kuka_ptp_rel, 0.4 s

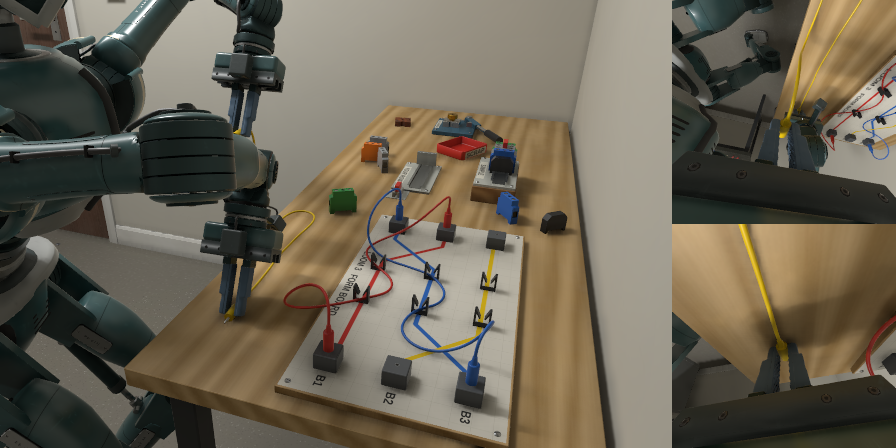R joints 103 19 -115 112 -78 96 14, 339 -139 15, -14 -48 -86, 96 -29 0, 13. L joints 144 43 -125 117 -28 62 123, 334 81 221, -16 -48 -86, 95 -30 -1, 13. Torso joints 280. Base. Camera 471 -825 498, 3 89 -45, 100 -2 1

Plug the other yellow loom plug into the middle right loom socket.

R: PTP_REL {A1 2.72, A2 1.60, A3 2.28, A4 1.01, A5 2.59, A6 1.82, A7 -0.69}
R: GRIP(0.1)
L: PTP_REL {A1 1.13, A2 2.28, A3 0.83, A4 -0.10, A5 -3.18, A6 2.68, A7 -5.24}
L: GRIP(0.0)
